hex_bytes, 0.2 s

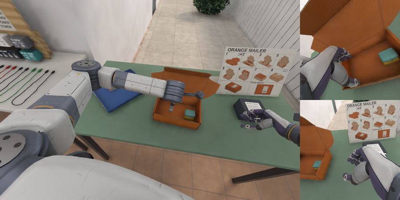R 414 468 266, -57 77 29, 46 0 89, 39, tips 15 20 124, 21 74 125, 4 74 125, -12 75 122, -27 77 109. L 110 502 393, 1 100 1, -11 1 -99, 75, tips 15 -2 125, 22 -92 126, 4 -92 125, -13 -92 122, -27 -92 108. Base. Head 24 51. Camera 1410, 0 77 64, 100 0 0

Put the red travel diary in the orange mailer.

8008008008008008009728008008008008008008008008008008008008008008006547E27F48027FD78021380082D8017F47CE8008007D88008007CE8008027D97F6800800800800800
